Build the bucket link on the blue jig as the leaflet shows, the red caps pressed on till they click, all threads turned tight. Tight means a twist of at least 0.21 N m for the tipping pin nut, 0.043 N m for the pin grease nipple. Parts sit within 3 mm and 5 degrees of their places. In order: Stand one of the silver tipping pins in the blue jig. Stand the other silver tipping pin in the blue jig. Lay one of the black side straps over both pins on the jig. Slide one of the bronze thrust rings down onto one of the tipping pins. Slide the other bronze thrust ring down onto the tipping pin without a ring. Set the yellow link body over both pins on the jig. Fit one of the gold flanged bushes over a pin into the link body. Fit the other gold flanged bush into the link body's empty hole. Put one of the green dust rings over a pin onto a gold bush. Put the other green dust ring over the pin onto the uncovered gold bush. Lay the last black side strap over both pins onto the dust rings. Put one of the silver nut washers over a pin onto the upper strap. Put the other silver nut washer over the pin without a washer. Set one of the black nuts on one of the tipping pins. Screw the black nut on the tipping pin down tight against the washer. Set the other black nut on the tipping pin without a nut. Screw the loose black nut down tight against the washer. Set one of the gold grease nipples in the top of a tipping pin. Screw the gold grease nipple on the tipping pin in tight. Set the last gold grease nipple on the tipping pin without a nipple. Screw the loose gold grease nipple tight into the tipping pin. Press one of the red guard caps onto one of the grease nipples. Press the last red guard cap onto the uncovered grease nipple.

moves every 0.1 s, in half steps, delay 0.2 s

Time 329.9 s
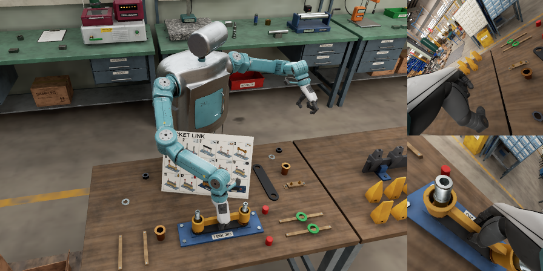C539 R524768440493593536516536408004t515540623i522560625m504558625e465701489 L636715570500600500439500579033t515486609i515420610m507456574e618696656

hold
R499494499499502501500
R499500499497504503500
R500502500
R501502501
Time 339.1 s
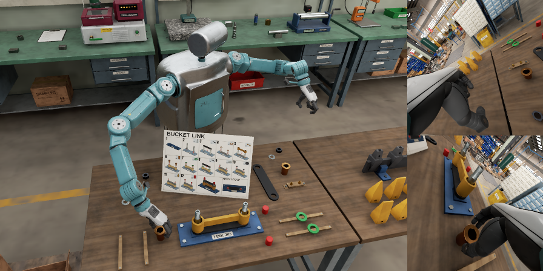C539 R460768427500600500586500450049t515515624i523580626m506578625e414695499 L636715570500600500439500579033t515486609i515420610m507456574e618696656

Rt500499500i500494500m500495500
Ri500494500m500495500
Ri500494500m500500499
Ri500494500m500501500
Rt500505499i500498499m500497499
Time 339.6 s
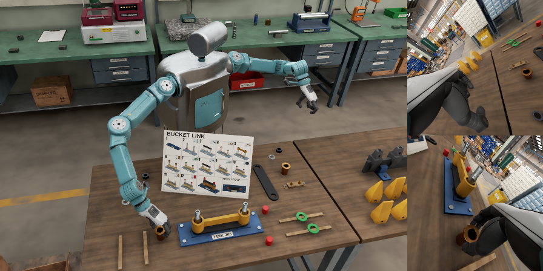C539 R460768427500600500586500450042t515515624i524572626m506572626e415695499 L636715570500600500439500579033t515486609i515420610m507456574e618696656

R500500500t501514498i500495498m500493498
Rt501516498i499494498m500492498
Rt501513499i499494499m500495499
Rt501514498m500494499
Ri499493499
Rt501514498m500493498
Rt501515498
hold
R500492500t501516497i499492498m499492498
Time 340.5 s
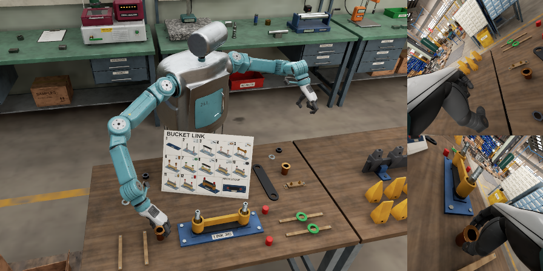C539 R460768427500600500586500450039t515517624i524570626m507571625e414695499 L636715570500600500439500579033t515486609i515420610m507456574e618696656

R500476500
R508452500t501517497
R523428501500496500500t501519496i499491498m500491497
R537410501500492500500
R548400501500490500500
R557400501500488500500t501519496
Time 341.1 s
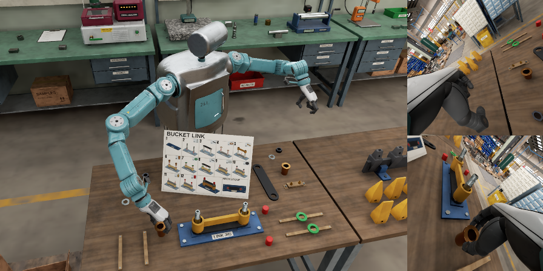C539 R463757427500600500587500451038t515518624i524570625m506571625e413691499 L636715570500600500439500579033t515486609i515420610m507456574e618696656

R565402501501486499500
R574412502501486499500
R585426502500484500500
R585444502500482500500
R578462503500484500500e560490473
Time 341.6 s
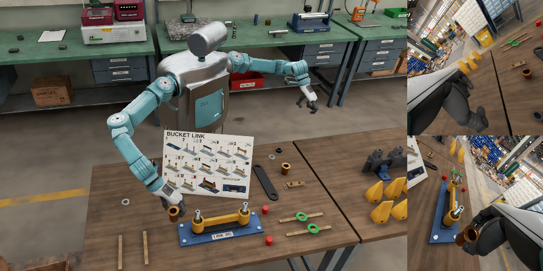C539 R480733427500600500592500462038t515518624i524570625m506571625e422689494 L636715570500600500439500579033t515486609i515420610m507456574e618696656

R562476501500488500500
R544486502500490500500
R524494502
R511498500
R503498500
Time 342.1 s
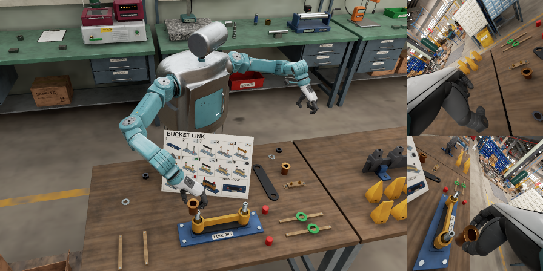C539 R496725428500600501596500473038t515518624i524570625m506571625e433687489 L636715570500600500439500579033t515486609i515420610m507456574e618696656

hold
hold
hold
R504506513
R509514524
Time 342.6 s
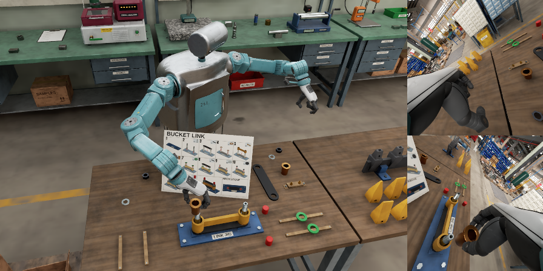C539 R497725428500600501596500473038t515518624i524570625m506571625e434687489 L636715570500600500439500579033t515486609i515420610m507456574e618696656

R511524529
R508532523
R505540514
R501540504
R500540500
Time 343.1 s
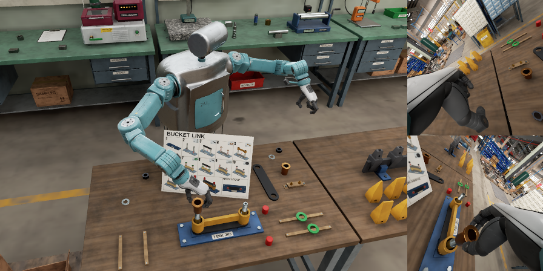C539 R499732433500600500596500473038t515518624i524570625m506571625e430690491 L636715570500600500439500579033t515486609i515420610m507456574e618696656

R500536500
R500530500
R500524500
R501522501
R503524500
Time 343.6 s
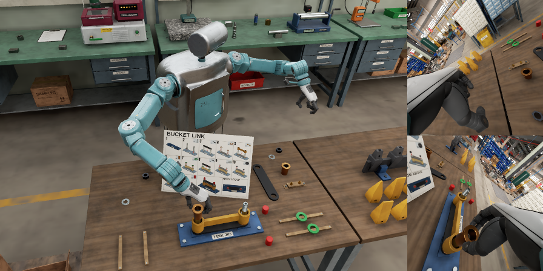C539 R499741433500600501596500473038t515518624i524570625m506571625e430693491 L636715570500600500439500579033t515486609i515420610m507456574e618696656

R503522500
R503520500499500499500
R501524501
R500534500
R497544500
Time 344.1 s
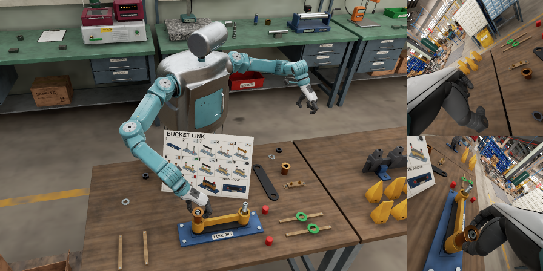C539 R500747433501600500596499473037t516518624i524569625m506571625e430695491 L636714570500600500439500579033t515486609i515420610m507456574e618696656

R499540499t499516497i499492499m500491498
R500536500
R500524497
R500512497i499494498
hold
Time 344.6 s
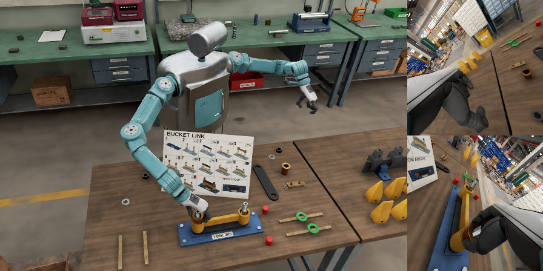C539 R499756433501600500596499473027t516523624i523564625m506566624e431699492 L636715570500600500439500579033t515486609i515420610m507456574e618696656

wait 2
Lt500501501i500499502m500500501
Lt501505508i501492510m499499514
Lt502513513i504483514m498488534
Lt501521513i504478511m499458547
Lt498520507i506487506m501445536
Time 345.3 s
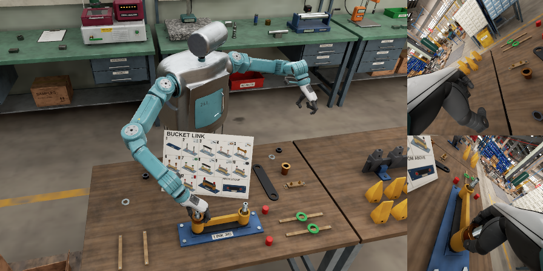C539 R499756434501600500596499473027t516523624i523564625m506565624e431699492 L636715570500600500439500579043t517492617i516411620m506456590e618696656

Lt500513501i505496502m502450517
Lt499506499i504498500m502472502
hold
Li501497499m500496499
R501500499500500500500
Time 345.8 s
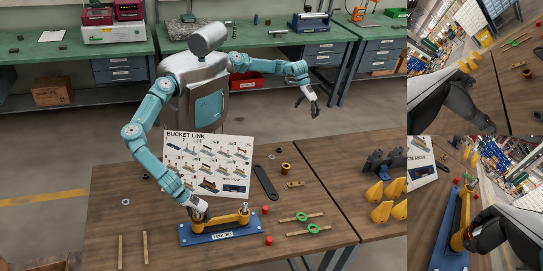C539 R499756434501600500596499473027t516523624i523564625m506565624e431699492 L636715570500600500439500579096t516512623i523396625m507395625e618696656

hold
Rt499518496m500493498
hold
R500500500
hold
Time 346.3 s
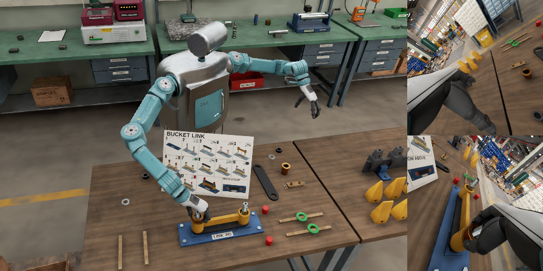C539 R499756434501600500596499473027t515523624i523564625m507566624e431699492 L636715570500600500439500579096t516513623i524394624m507394625e618696656

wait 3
Rt500510498i500497499m500496498
Rt500501500i500499500m500499500
Rt500499500i500501500m500501500
R501500499t500499500i500502500m500502500
Rt500499500i500503500m500502500
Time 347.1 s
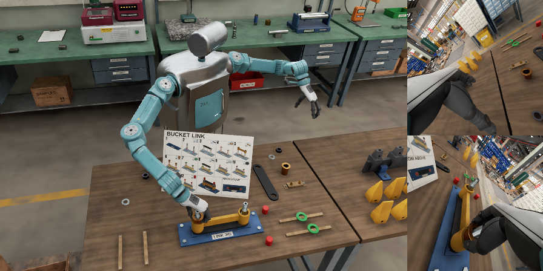C539 R499756434501600500596499473030t515521624i524564625m507567625e430699492 L636715570500600500439500579096t516513623i524394624m507394625e618696656

Rt500498500i500503500m500503500
Rt500493500i500512501m500509501
Rt500487500i500516501m500515501
Rt500488499m500512500
Rt500494500
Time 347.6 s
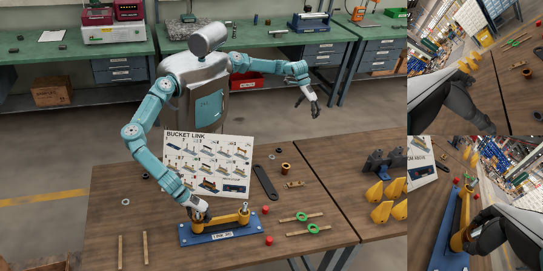C539 R499756434501600500596499473048t515513624i524576626m507576625e431699492 L636715570500600500439500579096t516513623i524394624m507394625e618696656

Rt500501500
Rt500504500
R500498500 L499504496t500495501i500505501m500506500
R499490499 L495512486500504500500t500490501i500510501m500511500
R497474497 L488528473500508500500t500487501i500512501m500513500
R499454499500500503500 L481544457500512500500t500486500i500512500m500513500
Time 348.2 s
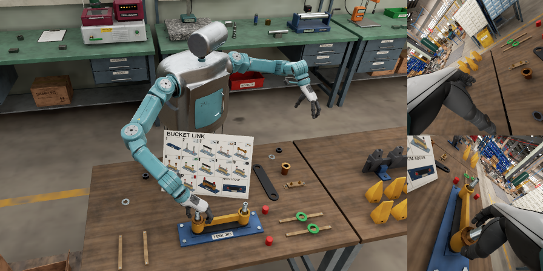C539 R499756434501600500596499473057t515510624i524583626m507583625e431699492 L635715569500600500439500579096t516510624i524398625m506397625e618696655

R501436501 L476554443500514500500t499487500i500511500m500512500
R504422504500502500500 L470564431500516500500t499496500i500501500m500502500
R509430519501508499500 L469568427499518499500t500492500i500504500m500505500
R523454547500520500500 L468570426499518499500t500498500i500503500m500502500
R537476570500532500500 L469570427500518500500t500496500i500501500m500502500
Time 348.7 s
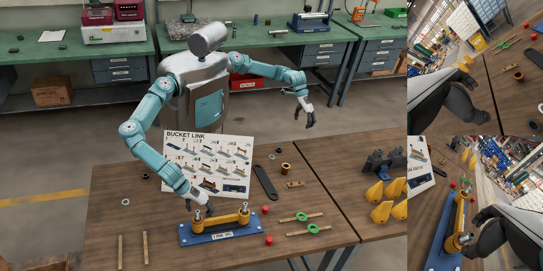C539 R500741434500600500596500472057t515511624i524583626m507583625e428693492 L629728556499600500450499586066t515493624i524411626m506412625e617704644

R543484580500536500500 L469568427500518500500t500501500i501500500m500501500
R544486577501534499500 L469568427499518499500i500501500
R541486574501534499500 L469568430499518499500t500501500
R535488566501530499500 L473560437499516499500
R530490557501526499500 L479550449499514499500
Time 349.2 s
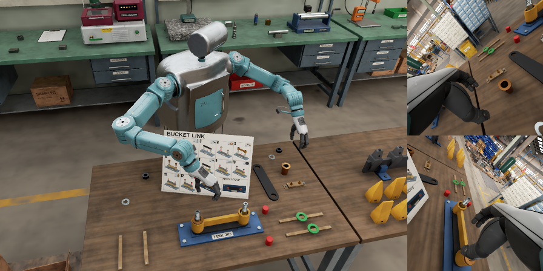C539 R510735452500600499585500447057t515511624i524583626m507583625e423691494 L621746536500600500465500594061t515491624i524414626m506415625e612713629

R525492543501520499500e516496493 L481538460500510500500
R516494529500514500500 L488526473500508500500
R508496517500508500500 L493514484
R503500509 L497506494
hold
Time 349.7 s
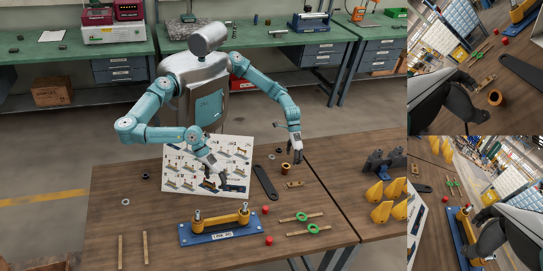C539 R516732464500600499573499432057t515511624i524583626m507583625e426690492 L616757526500600501474499597060t515491624i524415626m506415625e608717621

L500500500
hold
hold
L490512496
L479524492
L475538491499502501500
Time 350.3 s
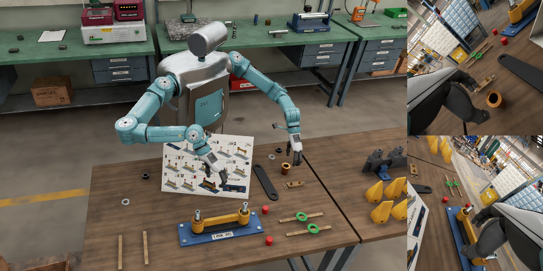C539 R516732464500600499573499431057t515511624i524583626m507583625e426691492 L615758525500600500474500597060t515491624i524415626m506415625e608717620

L478542494
L487538495499500499500
L496528498
L500514500
hold
